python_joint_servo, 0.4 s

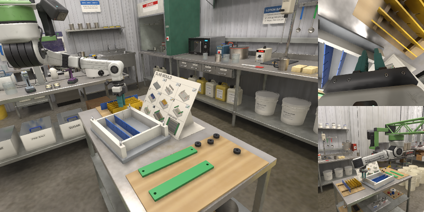R joints -74 77 103 105 -75 -81 13, 719 137 106, 0 0 -100, 71 70 0, 21. Torso joints 526. Base. Camera 385 -888 526, 46 79 -39, 85 -53 -7
arm.servo_j([-1.299, 1.352, 1.790, 1.830, -1.303, -1.416, 0.220])
arm.gripper.move(0.021)
torso.move(0.526)
base.move(0.000, 0.000, 0.000)

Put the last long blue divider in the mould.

arm.servo_j([-1.360, 1.359, 1.747, 1.597, -1.355, -1.401, 0.205])
